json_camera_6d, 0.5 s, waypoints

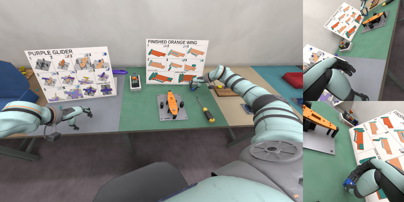R 294 -89 772, -4 61 79, -77 -52 37, 11, tips 13 28 104, 18 51 105, 3 51 105. L -300 90 483, -4 62 79, -44 69 -57, 58, tips 12 -4 104, 18 -75 106, 3 -75 106. Base. Head -19 46. Camera 1379, 4 -61 -79
{"right": {"position": [0.294, -0.089, 0.772], "rotation": [-0.640, 0.592, -0.489, -0.768, -0.522, 0.372], "gripper": 0.011, "thumb": [0.013, 0.028, 0.104], "index": [0.018, 0.051, 0.105], "middle": [0.003, 0.051, 0.105]}, "left": {"position": [-0.300, 0.090, 0.483], "rotation": [0.896, 0.371, -0.245, -0.443, 0.694, -0.568], "gripper": 0.058, "thumb": [0.012, -0.004, 0.104], "index": [0.018, -0.075, 0.106], "middle": [0.003, -0.075, 0.106]}, "base": [0.000, 0.000, 0.000], "head": [-0.335, 0.805]}

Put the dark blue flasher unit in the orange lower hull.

{"right": {"position": [0.273, -0.106, 0.724], "rotation": [-0.554, 0.645, -0.527, -0.832, -0.455, 0.318], "gripper": 0.000, "thumb": [0.015, 0.047, 0.097], "index": [0.017, 0.038, 0.101], "middle": [0.004, 0.045, 0.103]}, "left": {"position": [-0.300, 0.090, 0.483], "rotation": [0.896, 0.371, -0.245, -0.443, 0.695, -0.567], "gripper": 0.058, "thumb": [0.013, -0.003, 0.104], "index": [0.018, -0.075, 0.106], "middle": [0.004, -0.075, 0.106]}, "base": [0.000, 0.000, 0.000], "head": [-0.335, 0.805]}
